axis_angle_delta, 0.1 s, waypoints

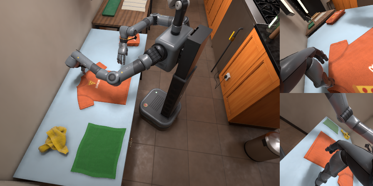R 367 186 943, -1 0 -100, -39 92 0, 95, tips 17 -10 123, 29 101 125, 6 103 125, -17 102 121. L 594 444 868, 0 1 -100, -50 86 1, 62, tips 17 -7 123, 27 -86 125, 6 -86 125, -16 -87 121. Base. Camera -284 856 1841, 31 -44 -84, -79 -61 2

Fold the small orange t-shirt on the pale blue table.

right position: -2.6 1.9 -2.1; rotation: 0.00 -0.01 1.00 2.2; gripper: 8.3; thumb: 0.0 0.5 0.1; index: 0.0 -0.3 -0.1; middle: 0.0 -0.7 0.0; ring: 0.0 -0.6 0.0
left position: 0.0 -0.1 0.0; rotation: -0.34 -0.15 0.93 0.7; gripper: 6.2; thumb: 0.0 -0.1 0.0; index: 0.0 0.0 0.0; middle: 0.0 0.0 0.0; ring: 0.0 0.0 0.0
base: 0.0 0.0 0.0
